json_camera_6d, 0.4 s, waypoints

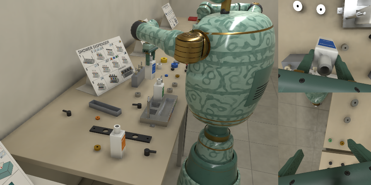R 380 -299 1611, -2 89 45, -100 2 -8, 110. L 68 -186 1574, 0 90 45, -53 38 -76, 49. Base. Camera 730, 0 -89 -45
{"right": {"position": [0.380, -0.299, 1.611], "rotation": [0.078, 0.453, -0.888, -0.997, 0.022, -0.077], "gripper": 0.110}, "left": {"position": [0.068, -0.186, 1.574], "rotation": [0.849, 0.234, -0.474, -0.528, 0.380, -0.759], "gripper": 0.049}, "base": [0.000, 0.000, 0.000]}

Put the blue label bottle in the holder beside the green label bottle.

{"right": {"position": [0.379, -0.299, 1.611], "rotation": [0.078, 0.453, -0.888, -0.997, 0.022, -0.077], "gripper": 0.110}, "left": {"position": [0.068, -0.186, 1.574], "rotation": [0.848, 0.234, -0.475, -0.530, 0.380, -0.759], "gripper": 0.039}, "base": [-0.001, -0.002, 0.017]}
